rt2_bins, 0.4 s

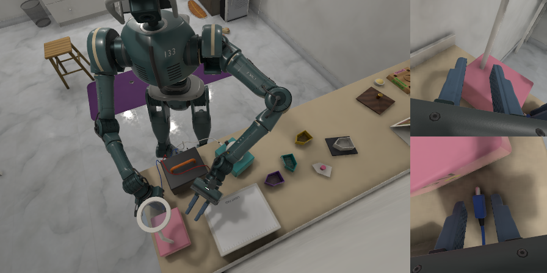R 558 -12 21, 18 33 -93, 24 -93 -28, 31. L 615 147 175, 80 -52 -29, -54 -84 0, 30. Base. Camera 752 242 962, -51 -7 -86, -4 100 -6

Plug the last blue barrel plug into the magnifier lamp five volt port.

0 128 128 127 128 128 128 255 128 128 128 128 128 128 186 128 128 128
